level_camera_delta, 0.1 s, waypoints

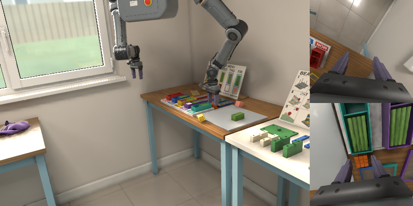R 342 555 1660, 0 100 0, -48 0 88, 54. L -173 406 1992, 0 100 0, -73 0 68, 66. Base. Camera 1400, -3 30 95, 100 9 0

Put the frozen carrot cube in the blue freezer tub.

R500501501499500500477 L500500500500500501500 B500500500
